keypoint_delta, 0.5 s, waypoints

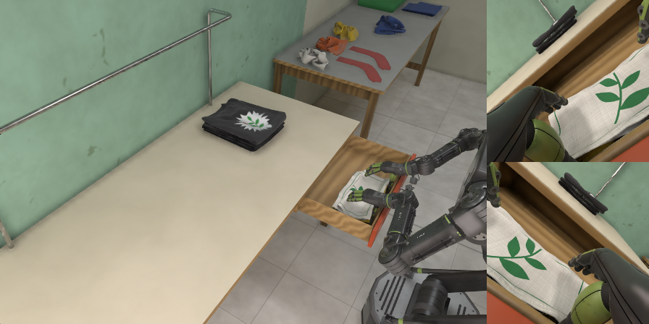R 665 1240 1400, -31 94 16, -83 -34 44, 96, tips 16 -12 123, 21 106 124, 4 106 125, -13 107 121, -28 101 104. L 555 1241 1239, -27 94 21, 74 35 -58, 96, tips 15 12 123, 21 -104 125, 4 -107 125, -13 -107 121, -28 -104 102. Base. Camera 1968, 2 63 77, 100 -3 0

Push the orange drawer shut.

R503491496502501502502501501t500500500i500500500m500500500r500500501l499503498 L504491498501501499501501499t500500500i500498500m500500500r500501500l500500499
